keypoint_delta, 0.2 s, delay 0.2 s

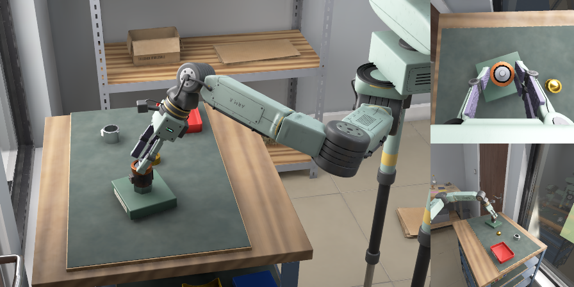R -176 858 1306, -53 84 -7, -14 0 99, 49. Camera 985, 0 53 85, 100 0 0

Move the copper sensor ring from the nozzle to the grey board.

R505463505498500509500500490
